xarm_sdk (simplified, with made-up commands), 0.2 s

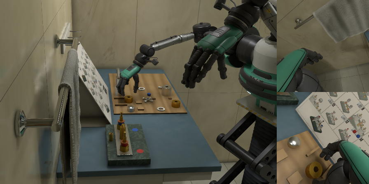R 433 -489 62, -1 0 -100, 100 8 -1, 55, tips 15 11 124, 24 82 125, 6 82 125, -10 41 66, -21 39 60. L 560 206 402, 0 0 -100, -100 0 0, 96, tips 15 12 123, 21 -106 124, 4 -106 125, -13 -107 122, -28 -104 102. Base. Camera 1053 780 669, -43 -81 -39, -89 45 5
right.set_servo_cartesian([432.8, -488.6, 61.8, -179.4, -0.1, 94.6])
right.set_gripper_position(491)
right.move_thumb(14.8, 11.4, 124.4)
right.move_index(23.5, 81.7, 125.5)
right.move_middle(6.4, 82.0, 125.3)
right.move_ring(-9.8, 40.5, 65.7)
right.move_little(-21.2, 38.9, 59.5)
left.set_servo_cartesian([560.3, 206.2, 402.2, 179.8, 0.1, -90.0])
left.set_gripper_position(850)
left.move_thumb(15.1, 12.0, 123.1)
left.move_index(21.1, -105.7, 124.2)
left.move_middle(4.0, -106.2, 125.3)
left.move_ring(-12.5, -106.9, 121.5)
left.move_little(-28.1, -104.4, 102.2)
base.move(0.0, 0.0, 0.0)

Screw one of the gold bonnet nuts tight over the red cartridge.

right.set_servo_cartesian([432.4, -488.4, 45.0, -179.4, -0.1, 94.6])
right.move_thumb(14.9, 11.1, 124.4)
right.move_middle(6.1, 82.2, 125.2)
right.move_ring(-9.8, 40.6, 65.5)
right.move_little(-21.0, 38.8, 59.6)
left.set_servo_cartesian([560.4, 206.0, 402.2, 179.8, 0.1, -90.0])
base.move(0.0, -0.1, 0.0)
